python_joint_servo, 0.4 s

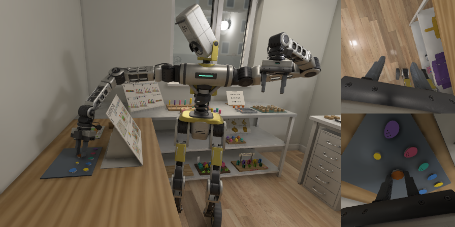R joints 76 78 -112 70 -80 37 1, 420 -589 27, 31 -7 -95, 20 98 0, 28. L joints 135 74 -99 129 -73 95 -134, 346 268 384, 34 -6 -94, -17 -99 0, 60. Torso joints 416. Base. Camera 1162 -45 495, -95 -13 -29, -15 99 4
right.servo_j([1.332, 1.369, -1.956, 1.225, -1.400, 0.654, 0.025])
right.gripper.move(0.028)
left.servo_j([2.354, 1.298, -1.723, 2.249, -1.274, 1.657, -2.339])
left.gripper.move(0.060)
torso.move(0.416)
base.move(0.000, 0.000, 0.000)

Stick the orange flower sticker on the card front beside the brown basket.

right.servo_j([1.338, 1.416, -1.897, 1.117, -1.276, 0.742, -0.188])
right.gripper.move(0.025)
left.servo_j([2.354, 1.297, -1.723, 2.249, -1.273, 1.657, -2.339])
